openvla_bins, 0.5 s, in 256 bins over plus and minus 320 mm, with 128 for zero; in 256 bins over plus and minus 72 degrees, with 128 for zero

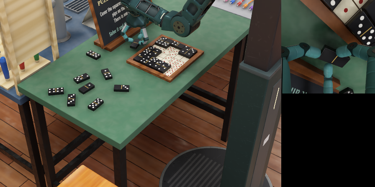R -15 -229 2062, -2 80 60, -43 54 -73, 33, tips 0 -24 135, 22 13 137, -22 12 137. Base. Camera 1168, 0 -77 -64

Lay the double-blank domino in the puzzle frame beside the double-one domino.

117 113 123 142 162 184 31 128 128 128 128 128 128 128 128 128 128 128 128
